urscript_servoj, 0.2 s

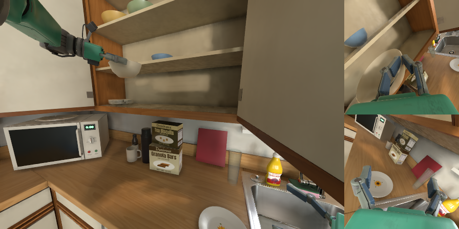R joints 136 35 18 131 110 -48 -24, 480 -123 203, 52 85 -7, 83 -47 31, 116. L joints 163 0 -52 76 92 -89 73, 534 432 632, 76 -62 -19, -64 -69 -34, 4. Torso joints 345. Base. Camera 129 37 491, 91 39 -17, 39 -92 0
servoj([2.3795, 0.6182, 0.3168, 2.2782, 1.9149, -0.8358, -0.4256]) # right
rq_move(0) # right
servoj([2.8522, 0.0042, -0.9022, 1.3237, 1.6069, -1.5588, 1.2774]) # left
rq_move(245) # left
set_torso([0.345])
set_base([0.000, 0.000, 0.0000])

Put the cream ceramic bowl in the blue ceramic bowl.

servoj([2.3714, 0.6168, 0.3164, 2.2764, 1.9141, -0.8409, -0.4305]) # right
servoj([2.8552, 0.0025, -0.9000, 1.3353, 1.6079, -1.5562, 1.2632]) # left
rq_move(255) # left
set_torso([0.369])
